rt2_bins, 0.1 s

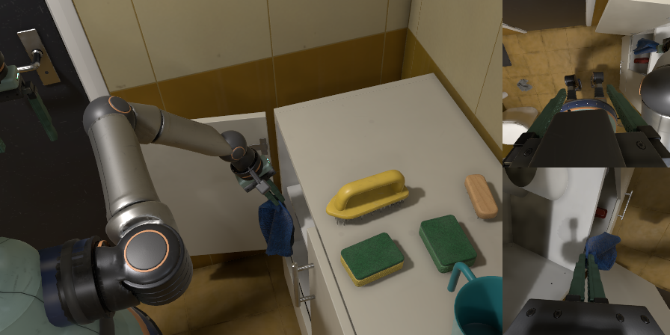R 401 -475 686, -1 -38 -92, -15 91 -38, 4. L 346 -37 1084, 0 0 -100, 0 -100 0, 80. Camera -378 -351 1686, 67 -6 -74, -21 -97 -11

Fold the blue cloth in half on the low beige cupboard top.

0 131 134 141 140 128 126 248 128 128 128 128 128 128 0
